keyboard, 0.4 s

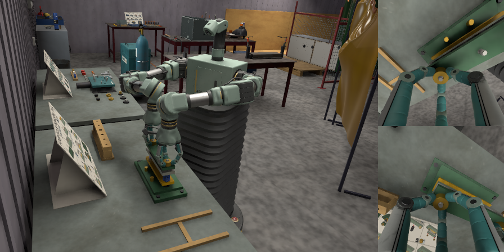R -117 609 1169, 0 100 0, 38 0 -92, 25, tips 0 -20 146, 18 8 146, -17 13 146. L -44 608 1005, 0 100 1, -36 0 93, 25, tips 0 20 146, 18 -11 146, -19 -9 146. Base. Camera 753, 3 41 91, 100 -7 0

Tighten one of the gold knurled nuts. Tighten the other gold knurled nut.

R> d2 w2 q1 z4 thumb -1 -21 9 index 31 0 14 middle -18 26 14 L> a1 f1 e2 z3 thumb 0 21 10 index 21 -20 14 middle -29 -8 15
